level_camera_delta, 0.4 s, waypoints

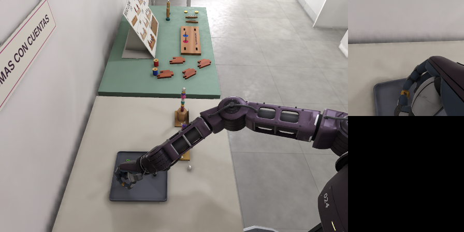R -158 792 385, -28 88 -39, -78 3 63, 4, tips 14 26 91, 16 48 92, 5 37 56, -8 34 50, -18 34 46. Base. Camera 832, 2 74 67, 100 -3 0

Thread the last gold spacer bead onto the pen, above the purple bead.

R560432550500500500497t501505498i500495498m500500500r500500499l500500499
